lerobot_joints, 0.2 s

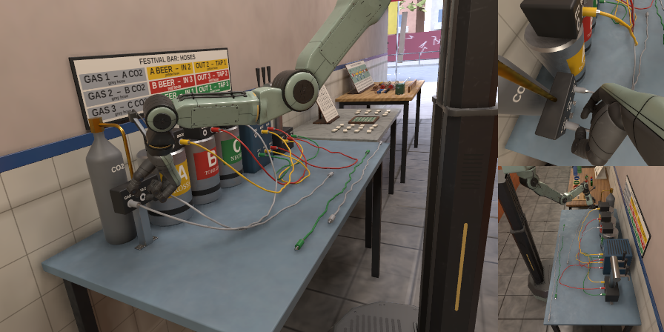R joints -38 39 56 -21 -86 161, 698 356 970, 60 35 -72, -24 -78 -58, 9, tips 20 37 128, 23 77 131, 8 53 80, -14 49 72. Torso joints 788. Base. Camera 131 1064 1309, 32 -90 -31, -95 -31 -9
{"j1.pos": -37.6, "j2.pos": 38.6, "j3.pos": 56.3, "j4.pos": -20.8, "j5.pos": -86.3, "j6.pos": 161.4, "grip.pos": 8, "thumb_x.pos": 20.4, "thumb_y.pos": 36.8, "thumb_z.pos": 128.3, "index_x.pos": 23.3, "index_y.pos": 77.2, "index_z.pos": 130.6, "middle_x.pos": 8.2, "middle_y.pos": 53.4, "middle_z.pos": 80.3, "ring_x.pos": -13.6, "ring_y.pos": 49.3, "ring_z.pos": 72.2, "t1.pos": 788.1, "forward.pos": 0.0, "left.pos": 0.0, "turn_left.pos": 0.0}

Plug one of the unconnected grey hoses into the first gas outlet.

{"j1.pos": -38.1, "j2.pos": 33.9, "j3.pos": 67.0, "j4.pos": -19.6, "j5.pos": -91.3, "j6.pos": 159.5, "grip.pos": 8, "thumb_x.pos": 21.4, "thumb_y.pos": 37.1, "thumb_z.pos": 128.3, "index_x.pos": 23.9, "index_y.pos": 76.7, "index_z.pos": 130.5, "middle_x.pos": 8.2, "middle_y.pos": 53.5, "middle_z.pos": 86.6, "ring_x.pos": -13.6, "ring_y.pos": 48.1, "ring_z.pos": 78.6, "t1.pos": 788.0, "forward.pos": -0.1, "left.pos": 0.0, "turn_left.pos": 0.0}
